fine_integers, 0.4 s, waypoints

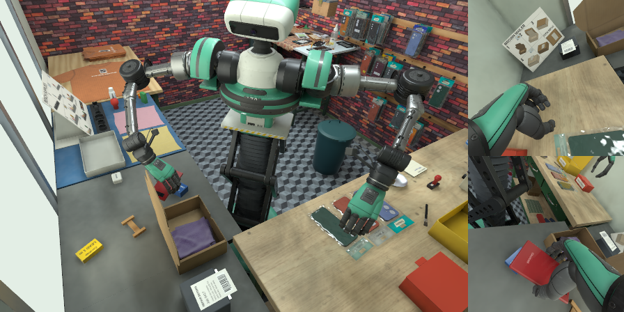R 331 -271 101, -9 -12 -99, 2 99 -12, 63, tips 15 7 125, 22 85 125, 4 85 125, -12 86 122, -28 82 109. L 398 382 219, -7 -5 -100, -93 37 5, 28, tips 15 -25 124, 21 -69 125, 4 -68 125, -12 -69 122, -28 -70 109. Base. Camera 980 205 869, -74 -23 -63, -31 95 2
33126,-27094,10079,-461,-30436,1878,6332,1542,667,12453,2153,8478,12513,435,8520,12514,-1242,8578,12161,-2774,8190,10874,39818,38170,21945,17199,-25194,29,2841,1473,-2510,12401,2055,-6856,12547,403,-6846,12481,-1223,-6861,12154,-2772,-7038,10940,0,0,0

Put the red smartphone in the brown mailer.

34762,-20099,11326,-7136,-29791,2389,4859,1520,2867,12250,2113,7223,12434,372,7856,12416,-1193,8195,12143,-2769,8213,10881,39828,38181,21941,17200,-25193,39,2814,1488,-2500,12399,2052,-6862,12545,406,-6852,12478,-1221,-6866,12151,-2770,-7055,10941,-4,-5,-1
